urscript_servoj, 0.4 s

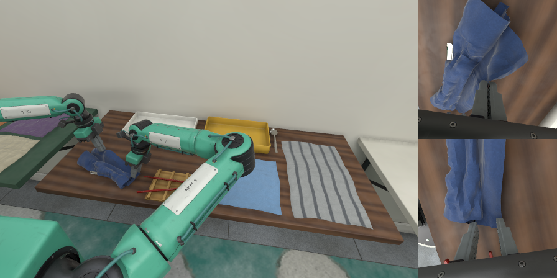R joints 103 38 -108 106 -71 67 -18, 547 -105 31, -8 25 -96, 98 -16 -13, 28. L joints 103 29 -102 91 -70 73 -35, 618 61 82, -2 -24 -97, 100 -8 0, 2. Torso joints 479. Base. Camera -41 -431 698, 78 4 -62, 8 -100 4
servoj([1.8037, 0.6567, -1.8832, 1.8431, -1.2419, 1.1653, -0.3109]) # right
rq_move(191) # right
servoj([1.8037, 0.4992, -1.7765, 1.5947, -1.2288, 1.2708, -0.6125]) # left
rq_move(251) # left
set_torso([0.479])
set_base([0.000, 0.000, 0.0000])

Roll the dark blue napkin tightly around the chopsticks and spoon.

servoj([1.8072, 0.6057, -1.8631, 1.7600, -1.2097, 1.1865, -0.2697]) # right
rq_move(173) # right
rq_move(247) # left
